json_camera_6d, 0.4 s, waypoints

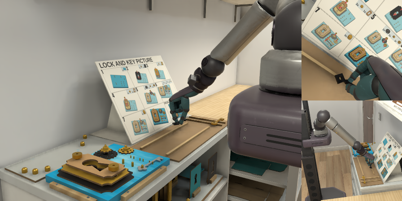R 104 74 1053, 0 98 22, -84 -12 53, 0, tips 15 39 124, 16 55 125, 7 45 63, -10 42 56, -22 42 51. Base. Camera 346, 0 -98 -22
{"arm": {"position": [0.104, 0.074, 1.053], "rotation": [-0.546, 0.181, -0.818, -0.838, -0.123, 0.532], "gripper": 0.000, "thumb": [0.015, 0.039, 0.124], "index": [0.016, 0.055, 0.125], "middle": [0.007, 0.045, 0.063], "ring": [-0.010, 0.042, 0.056], "little": [-0.022, 0.042, 0.051]}, "base": [0.000, 0.000, 0.000]}

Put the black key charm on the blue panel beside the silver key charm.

{"arm": {"position": [0.048, 0.100, 0.932], "rotation": [-0.546, 0.178, -0.819, -0.838, -0.120, 0.532], "gripper": 0.000, "thumb": [0.016, 0.051, 0.120], "index": [0.018, 0.043, 0.121], "middle": [0.007, 0.045, 0.063], "ring": [-0.011, 0.043, 0.055], "little": [-0.022, 0.042, 0.050]}, "base": [0.000, 0.000, 0.000]}
